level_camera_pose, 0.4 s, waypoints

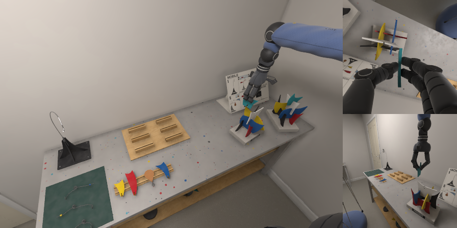R 458 603 771, -3 100 -3, -74 -4 -67, 0, tips 0 -12 176, 15 10 178, -15 10 177. Base. Head -15 43. Camera 919, 0 69 73, 100 1 0
R615651443497600497426496433000t500500500i500500500m500500500 B500500500 E500500

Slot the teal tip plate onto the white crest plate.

R633657445497600497416496445000t500522488i500482491m500484492
